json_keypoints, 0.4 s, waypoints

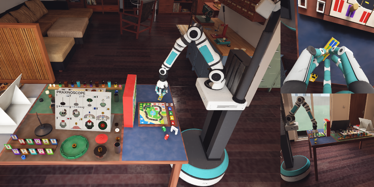R 436 -178 826, 0 0 -100, 75 -66 0, 23, tips 0 -19 147, 19 -6 147, 11 15 147, -12 16 147, -18 -6 147. Base. Camera 680 1213 1880, -3 -80 -60, -100 2 2
{"arm": {"points": [436.0, -178.6, 946.2, 419.7, -164.3, 826.3, 451.8, -192.2, 826.1], "thumb": [0.0, -19.2, 146.7], "index": [18.5, -6.0, 146.7], "middle": [11.4, 15.4, 146.8], "ring": [-11.5, 15.8, 146.6], "little": [-18.0, -6.1, 146.6]}, "base": [0.0, 0.0, 0.000]}

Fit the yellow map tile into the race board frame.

{"arm": {"points": [435.7, -178.8, 925.5, 423.7, -168.2, 805.6, 447.4, -188.8, 805.5], "thumb": [0.0, -13.0, 146.7], "index": [13.5, -4.0, 146.7], "middle": [7.4, 10.2, 146.9], "ring": [-8.5, 11.8, 146.6], "little": [-13.0, -4.1, 146.6]}, "base": [0.1, -0.1, 0.000]}
